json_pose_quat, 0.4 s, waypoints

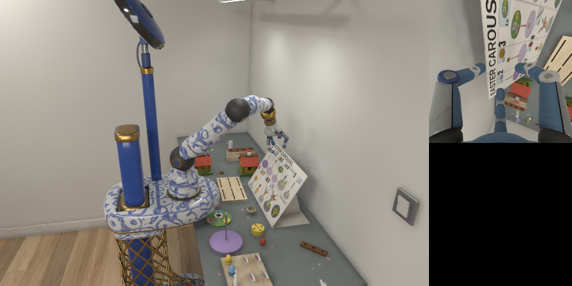R 569 158 293, 32 11 -94, -85 47 -23, 59, tips 0 -38 146, 32 19 147, -32 19 146. Base. Camera -54 -1261 953, 19 90 -39, 98 -20 -1
{"arm": {"position": [0.569, 0.158, 0.293], "rotation": [0.169, -0.512, 0.841, -0.037], "gripper": 0.059, "thumb": [0.000, -0.038, 0.146], "index": [0.032, 0.019, 0.147], "middle": [-0.032, 0.019, 0.146]}, "base": [0.000, 0.000, 0.000]}

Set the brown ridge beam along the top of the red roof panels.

{"arm": {"position": [0.562, 0.047, 0.295], "rotation": [0.156, -0.307, 0.938, -0.033], "index": [0.032, 0.019, 0.146]}}
